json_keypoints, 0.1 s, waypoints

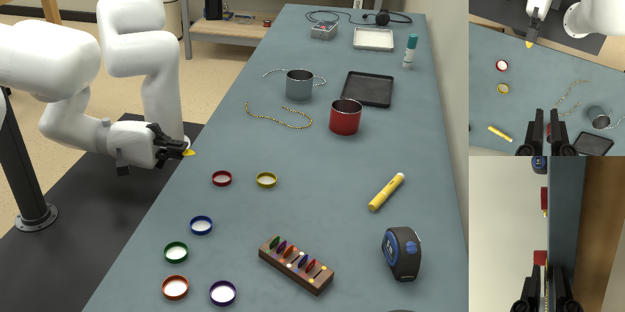R 159 181 1, 100 0 0, 0 0 -100, 14. L 235 252 300, 0 0 -100, -30 95 0, 7. Camera 514 -540 552, -24 78 -58, 96 28 -1
{"right": {"points": [38.9, 180.6, 0.9, 158.9, 180.8, 17.9, 159.0, 180.8, -15.7]}, "left": {"points": [234.7, 251.7, 420.3, 231.0, 264.8, 300.3, 239.2, 238.8, 300.3]}}

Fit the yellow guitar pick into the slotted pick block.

{"right": {"points": [38.9, 181.4, 1.1, 158.9, 180.8, 11.1, 158.9, 180.8, -8.9]}, "left": {"points": [235.0, 251.8, 420.3, 230.8, 265.4, 300.3, 239.4, 238.2, 300.3]}}
